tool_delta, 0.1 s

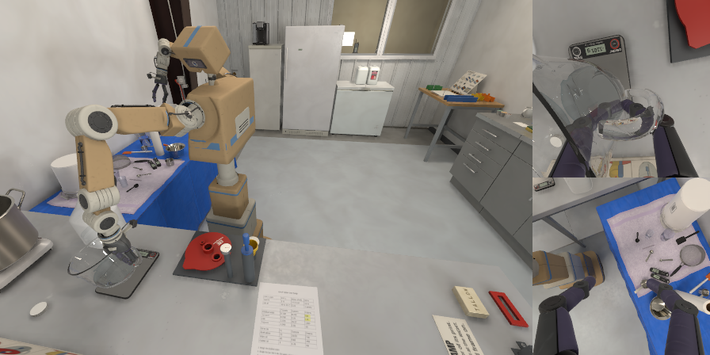R -660 359 1394, -22 92 -32, -83 0 56, 75, tips 0 -46 146, 0 45 147. L -502 683 493, -8 99 11, 95 11 -30, 0, tips 0 8 146, 0 -6 146. Base. Camera 807, -1 56 83, 100 1 0

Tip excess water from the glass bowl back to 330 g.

R500500500500500500499t500500500i500500500 L498491490497501499501t500476486i500529480 B500500500
